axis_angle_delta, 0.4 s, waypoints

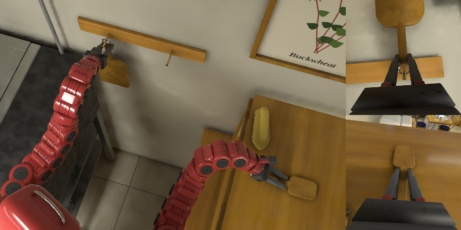R 550 -639 1385, 0 -81 -58, -100 0 0, 23. L 847 125 1464, 87 0 -50, 0 100 0, 23. Camera 65 -344 2834, 39 10 -92, 29 -96 2

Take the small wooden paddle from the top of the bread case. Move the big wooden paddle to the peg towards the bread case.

right position: 0.0 0.0 0.0; rotation: -0.65 -0.16 -0.75 0.1; gripper: 0.0
left position: -6.1 -0.7 2.0; rotation: -0.05 1.00 -0.01 6.1; gripper: 0.0
